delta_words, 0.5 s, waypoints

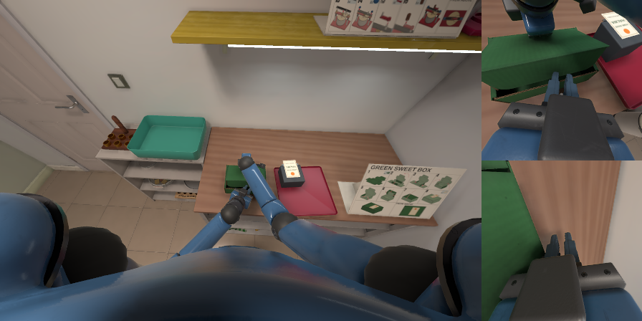R 31 810 536, 2 79 61, 2 -61 79, 14. L 37 783 340, 36 57 74, 89 2 -45, 14. Base. Camera 1735, 0 83 55, 100 0 0

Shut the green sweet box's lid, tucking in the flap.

R right 1 down 14 away 12 tipaway 5 L down 2 near 4 cw 1 open 1 B499500500
